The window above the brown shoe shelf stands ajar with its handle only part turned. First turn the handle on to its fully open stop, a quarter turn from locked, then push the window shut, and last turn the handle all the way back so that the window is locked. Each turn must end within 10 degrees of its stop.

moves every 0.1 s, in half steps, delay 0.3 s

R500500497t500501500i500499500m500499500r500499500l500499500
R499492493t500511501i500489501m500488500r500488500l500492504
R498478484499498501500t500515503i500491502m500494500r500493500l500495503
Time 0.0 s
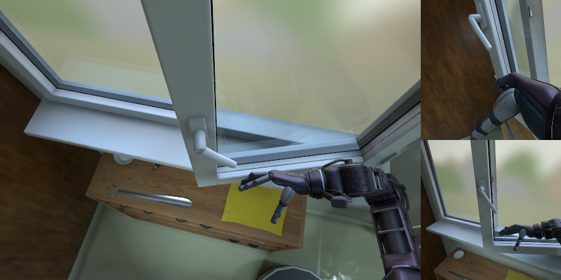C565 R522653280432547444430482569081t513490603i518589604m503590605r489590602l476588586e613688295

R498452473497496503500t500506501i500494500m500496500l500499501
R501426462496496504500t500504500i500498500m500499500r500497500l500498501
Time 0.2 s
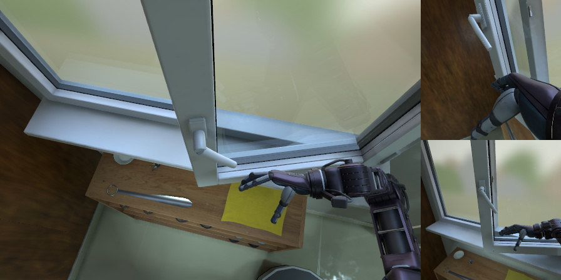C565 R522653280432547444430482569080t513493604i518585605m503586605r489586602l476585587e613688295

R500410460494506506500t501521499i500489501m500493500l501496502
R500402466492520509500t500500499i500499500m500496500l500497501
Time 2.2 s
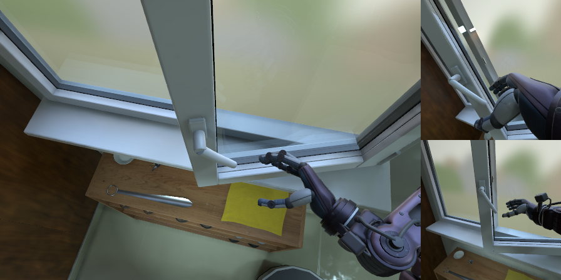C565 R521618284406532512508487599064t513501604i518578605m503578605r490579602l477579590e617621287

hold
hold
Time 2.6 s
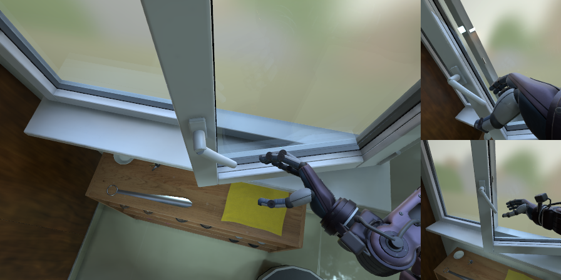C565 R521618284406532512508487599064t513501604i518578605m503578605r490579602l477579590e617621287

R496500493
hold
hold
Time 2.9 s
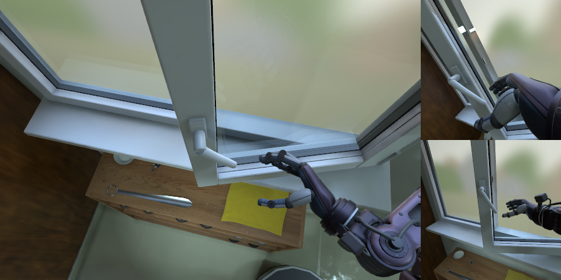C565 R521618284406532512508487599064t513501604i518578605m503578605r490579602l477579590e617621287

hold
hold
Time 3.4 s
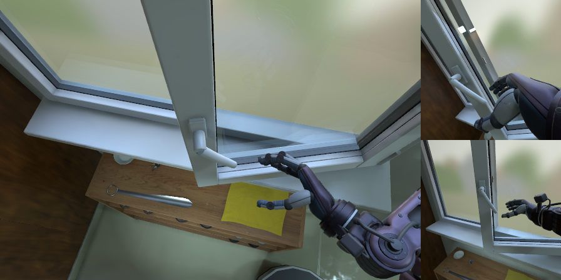C565 R521618283406532512508487599064t513501604i518578605m503578605r490579602l477579590e616620287

R468488527t500505500i500494500m500495500r500495500l500494500
R462496524499498499500t500505500i500495500m500495500r500495500l500494500
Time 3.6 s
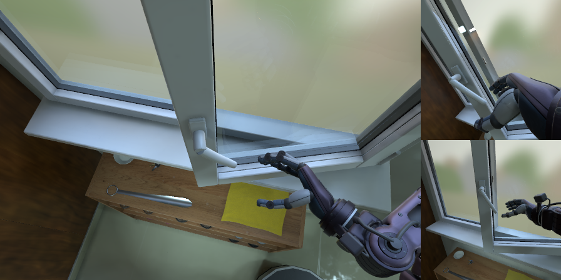C565 R520617285406532512508487599058t513504604i518574605m503575605r490576602l477576591e617619286

R458506517500498497500t500505500i500495500m500495500r500495500l500495500
R448518510t500504500i500495500m500495500r500495500l500494500
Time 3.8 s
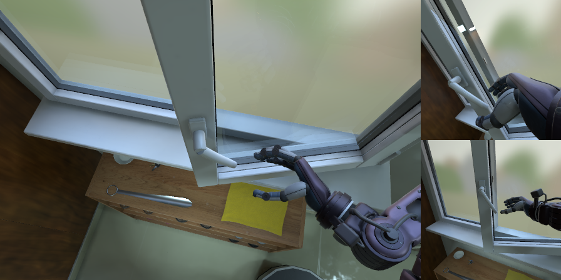C565 R517616287406533511507488599052t513507604i518571605m503572605r490574602l477573592e615619286

R442528505499500499500t500504500i500495500m500495500r500495500l500494500
R443532501t500504500i500495500m500495500r500495500l500495500
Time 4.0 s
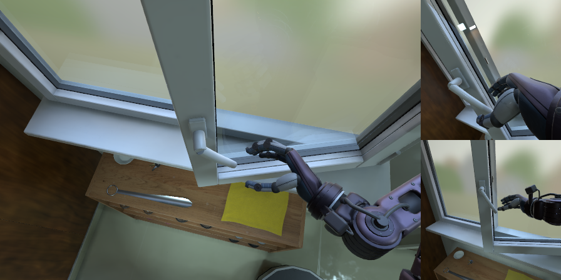C565 R513616290406534510506488599045t513510604i518567605m503569605r490571602l477568592e612618286

R450528496t500504500i500495500m500495500r500495500l500495500
R462522496t500504500i500496500m500495500r500495500l500495500
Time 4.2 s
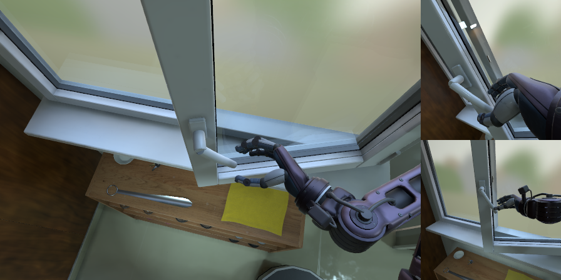C565 R508618291407535510506488599040t513513604i518564605m503566605r490568602l477565592e608616286

R470518496t500504500i500496500m500495500r500495500l500495500
R477514497t500504500i500496500m500495500r500495500l500495500
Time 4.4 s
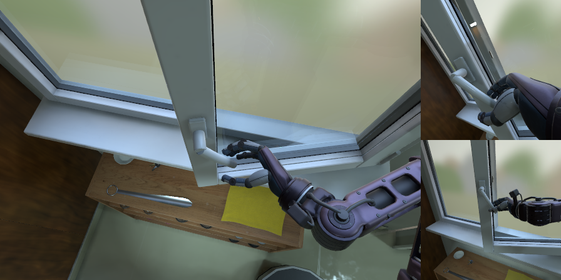C565 R502622292407535510506489599034t513515604i518561605m503563605r490564602l477562592e603614285

R482510499t499504500i500496500m500495500r500495500l500495500
R486506500t499504500i500496500m500495500r500495500l500495500
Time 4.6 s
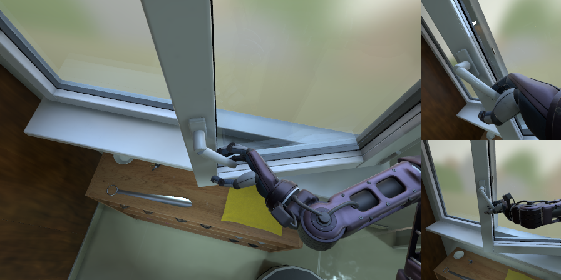C565 R498624291407535510506489599029t513517604i518558605m503560605r490561602l476558592e600614285

R492504500t500504500i500495500m500494500r500494500l501495500
R494504500t500505500i500495500m500494500r500494500
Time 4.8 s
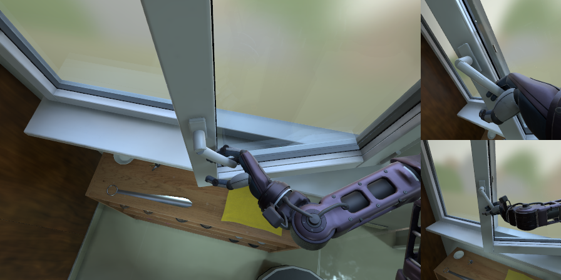C565 R496625291407535510506489599024t513520604i518556605m504557605r490558602l476555592e598613285

R496502501t500505500i500495500m500495500r500494500
Rt500505500i500501500
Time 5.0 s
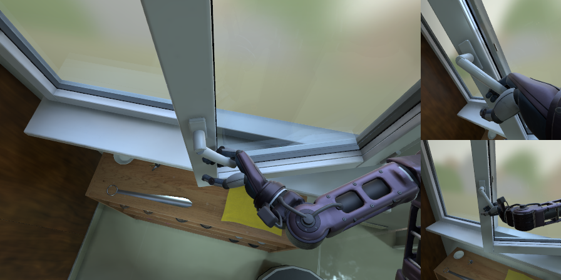C565 R495626292407535510506489599019t512522604i518554605m504553606r490555602l476552592e597613285

Rt500505500
Rt500504499i500497499m500499499
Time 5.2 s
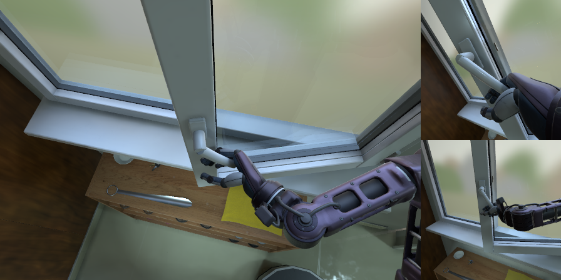C565 R494626292407535510506489599013t513525604i518550605m504550606r490551602l477550592e597614285

Rt501515495i499489497m500496498
Rt500505499i500498500m500499500
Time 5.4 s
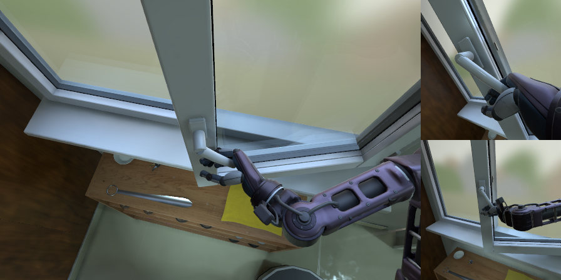C565 R494626293407535510506489599009t513528605i518550605m504548606r490548602l477549592e597614285

Rt501513495i500496498m500496498r500496500l500496500
Rt502512494i500495497
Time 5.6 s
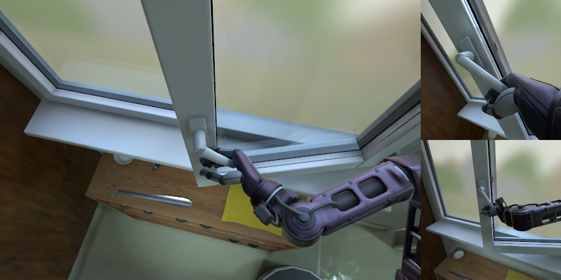C565 R494626292407535510506489599004t513531604i518549605m504547605r490548602l477549592e597614285

R501498496t500494502i500501501m500503501r500501500l500501500
hold
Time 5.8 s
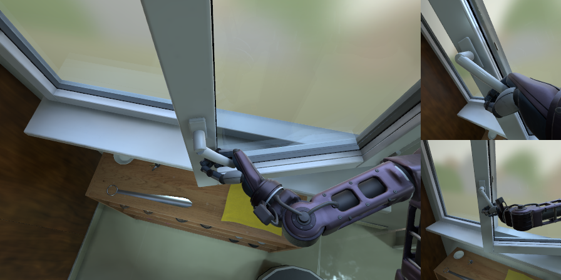C565 R494626293407535510506489599000t513536603i517546604m504545605r490548602l477549592e597614285

Rm500503501
hold
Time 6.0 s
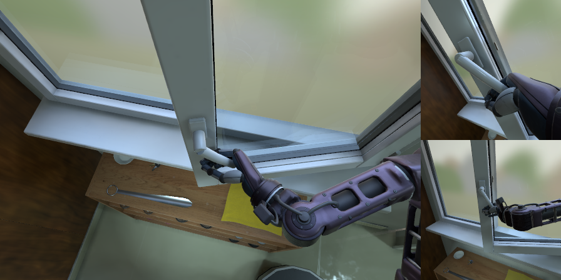C565 R494626293407535510506489599000t513540601i518547604m503544604r490545602l477546592e597614285

R501498496
hold
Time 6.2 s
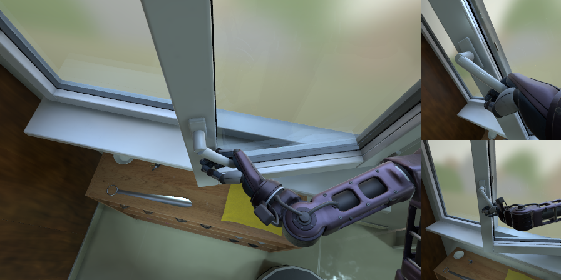C565 R494626293407535510506489599002t513533604i517548605m503547605r490548602l477549592e597614285

Rt514483500i500490495m501487491r501487493l504488495
Rt517472500i500489495m501484490r502484491l505486494
Rt516476499m500485489r502484490l506487493
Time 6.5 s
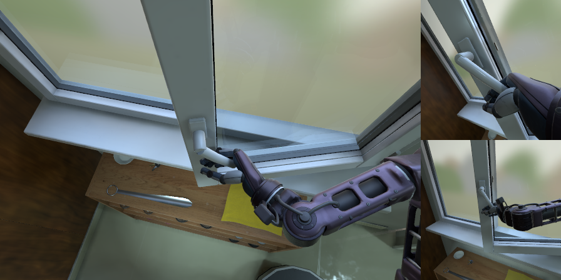C565 R494626293407535510506489599003t513532604i517548605m503548605r490548603l477549592e597614285

Rt515486497m500487487r502486488l505491493
Rt515495496m500489487r502488487l503493494
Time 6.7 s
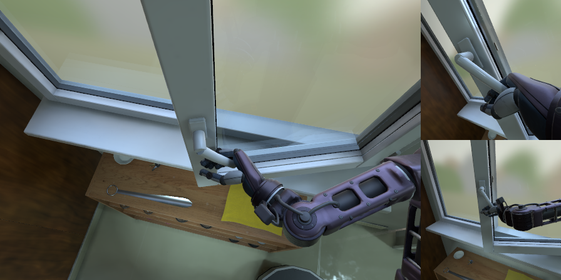C565 R494626293407535510506489599008t524517605i518540602m504537598r491537597l480539588e597614285

Rt515499495m500493489r502490487l502496495
Rt514501495i500498499m500497492r503491486l502498495
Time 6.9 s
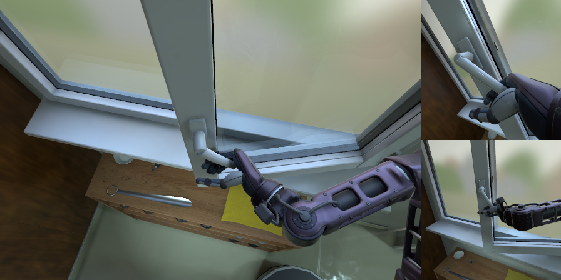C565 R494626293407535509506489599015t533505604i518537601m504529591r492529591l483533584e597614285

Rt513501495m500499493r502492485l502499496
Rt512501495m500500494r501493485l502499496
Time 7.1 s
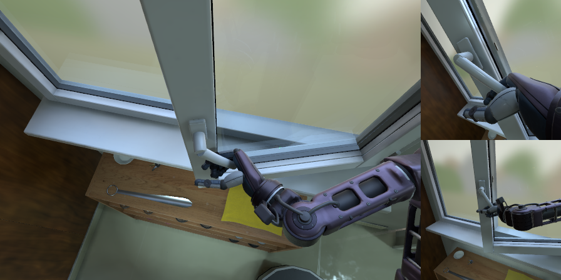C565 R494626293407535509506489599013t543504601i517537600m504523583r493522583l484529580e597614285

Rt512502494m500501494r499496488l502500496
Rt512502493m500501494l502500496
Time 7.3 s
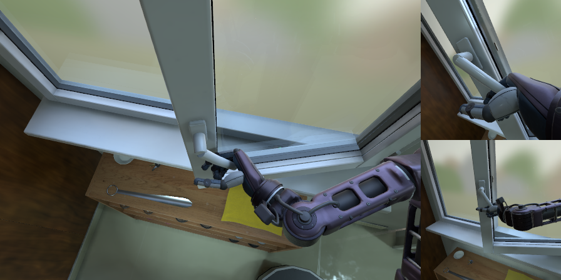C565 R494626293407535509506489599011t551505598i518536600m504522578r495517574l484527576e597614285

Rt510503493m500501495l502500495
Rm500502495r500499496l502500495
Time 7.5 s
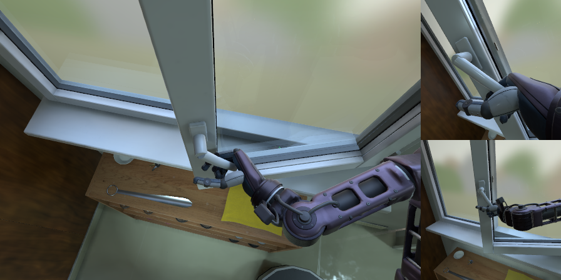C565 R494626293407535509506489599011t559505594i518535600m504522574r495514565l484527574e597614285

Rt493493505i499498497m500504497r499506502l502500495
Rt475504513i499497496m500502495r499507504l503500495
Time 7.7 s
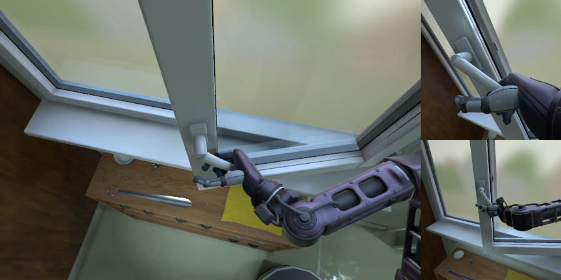C565 R494626293407535509506489599009t566507590i518535600m504523570r494514562l483527572e597614285

Rt475518512i499495495m500502494r499507504l503500494
Rt475536505i500495495m500502494r499504498l502500495
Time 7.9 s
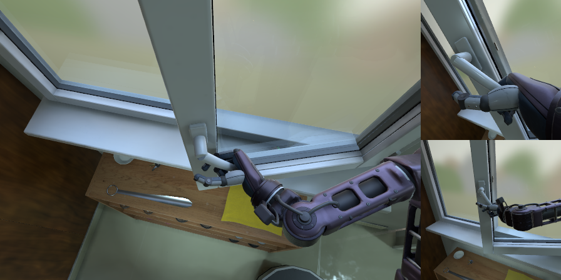C565 R494626293407535509506489599011t567506589i517535599m504525567r494514560l483527570e597614285

Rt484540493i499496494m500503495r499503496l502500495
Rt489539482m500503496r499503496
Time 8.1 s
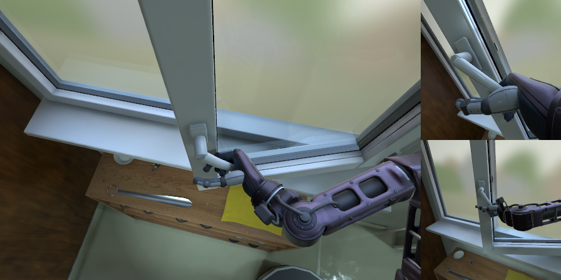C565 R494626292407535510506489599005t548511600i517532596m504526564r493520563l484527566e597614285

Rt495531478i500498495m500503496r500503496
Rt497521479i500498495m501503496r500503496
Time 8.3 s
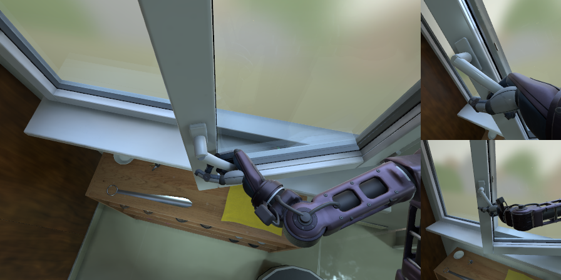C565 R494626292407535510506489599000t535537600i516528592m504528560r493522560l484527563e597614285

Ri500497494m501504496r499503496
Rt495511486i499496493m501504496r499503496
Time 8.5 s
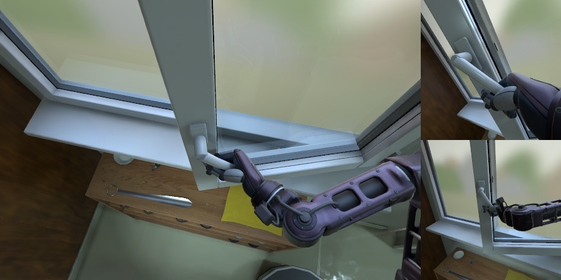C565 R494626292407535510506489599000t531557589i516529590m504529558r493524558l484527562e597614285

Rt497508490i499495492m500504496r499503496
Rt498506493i499495492m500504496r499504496
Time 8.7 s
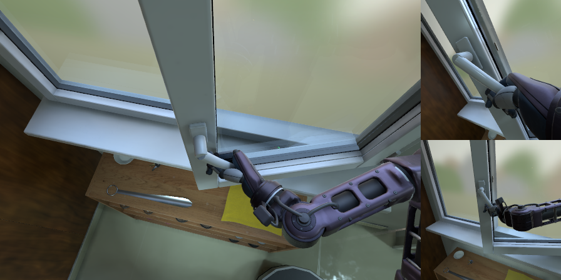C565 R494626292407535510506489599000t531563582i517530588m505531556r493526555l484526561e597614285

Ri499495491m499504496r499504496l501501500
Ri499495491r499504496
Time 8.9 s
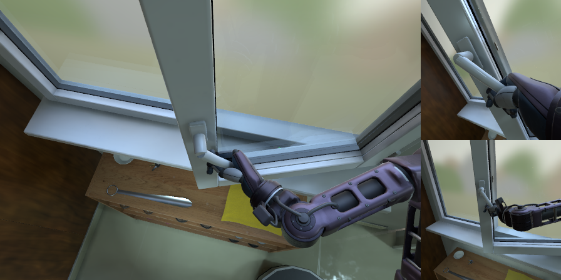C565 R494626292407535510506489599000t530564579i517530586m505533555r492528553l484526561e597614285

R510494498i499497492m499504497r499503496
R518490498i500498492r500503496
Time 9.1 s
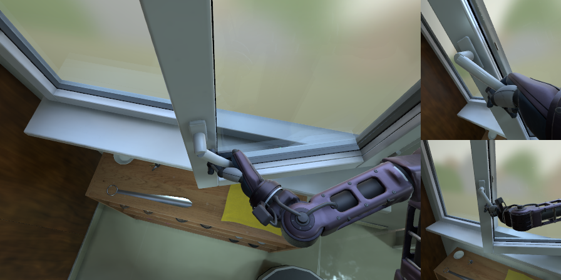C565 R494626292407535510506489599000t530565578i516528582m505534553r492531551l485527561e597614285

R530486501501500499500i500498493m499503499r500501496
R544478501503502491500i500499493m500503500r501499497
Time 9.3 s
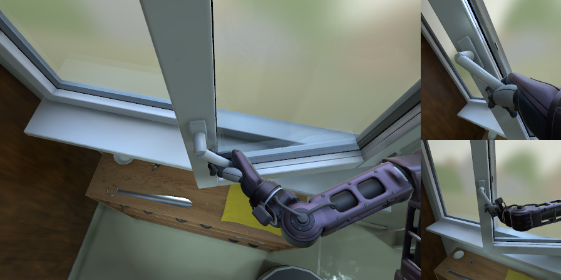C565 R494626292407535510506489599000t530565578i516527578m504534553r491533549l485527561e597614285

R554472502505504483500i500499493m501503501r501497498
R561468504508506477500t497507490i499499493m502503501r501495498
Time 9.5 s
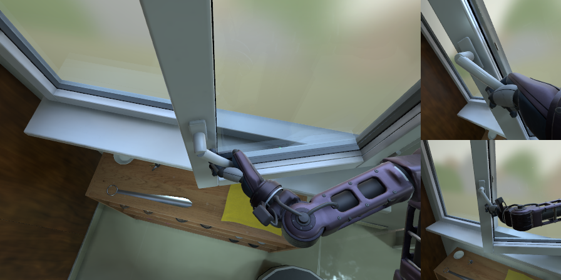C565 R494626292407536510506488599000t530565578i516527574m504534553r491534548l485527561e598614285

R568462505511506474500t496508489i500500493m502504500r501495498
R567458503511506472500t495509488i500500493
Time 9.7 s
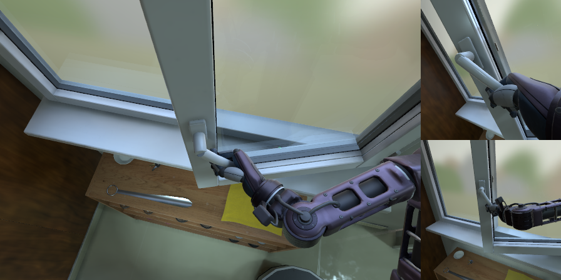C565 R495626293409541511506486599000t530565578i517527571m504533554r492533549l485527561e601613285

R562456502511508472500t495510486i500500493m501505498r500498496
R558456501512506473500t494511484i500500493m500505498r499501494
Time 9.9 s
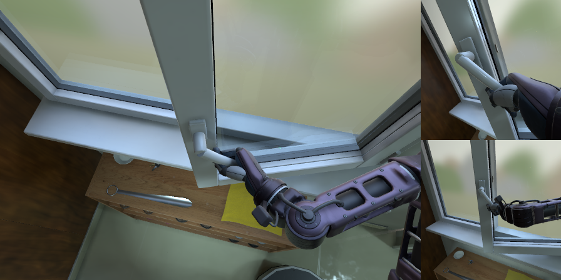C565 R498625293414549514506482598000t530565578i516528569m505533555r492530550l485527561e603612283

R554452499512506473500t494512483m499505498r498503494
R549450498511506474500
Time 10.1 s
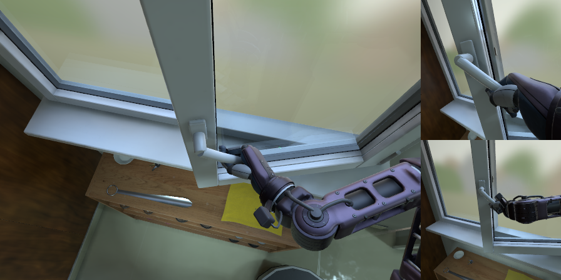C565 R501624294420557518506477597000t529565579i517528568m506533555r492529551l484527561e604609280

R548448497511504474500
R545446497511504474500
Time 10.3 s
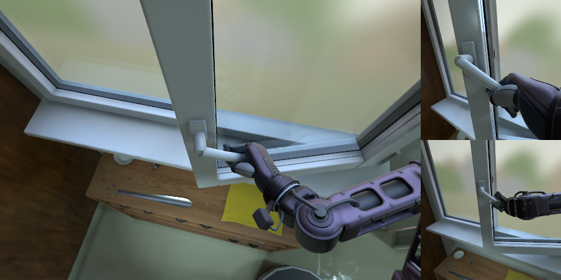C565 R504623295427564523505472596000t528565578i517529567m505533554r491531549l484527561e604606278

R541444495512502473500
R538442492514502474500t500507492i499501493m500501500r501499502l499500500
